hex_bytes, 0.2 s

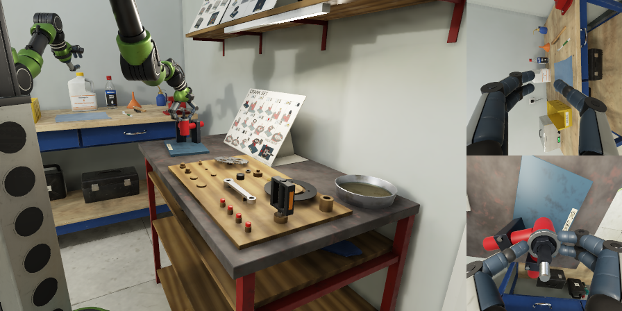R -224 241 1303, -1 100 -1, -73 -1 -68, 39, tips 0 -30 128, 12 26 129, -12 27 130. L -724 -19 1403, -4 30 95, 1 95 -30, 30, tips 0 24 145, 12 -23 146, -12 -23 146. Base. Camera 1223, 0 30 95, 100 -1 0

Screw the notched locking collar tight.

7FA7F87F97FC7F5D59CF7800800800800800800800800800800800800800800800C2B800800800800800800800800800800800800
